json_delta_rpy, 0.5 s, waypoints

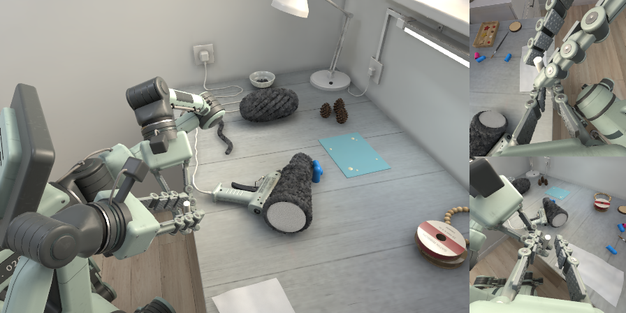R 394 188 285, 4 82 -57, 95 -20 -23, 32. L 381 200 229, 55 -37 -75, -55 -84 1, 9. Camera 687 -90 718, -43 64 -64, 84 53 -4

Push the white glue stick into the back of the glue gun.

{"right": {"position": {"x": -1.5, "y": 1.5, "z": 0.8}, "grip": 0.00}, "left": {"position": {"x": -0.1, "y": 0.2, "z": -0.1}, "grip": 0.37}}
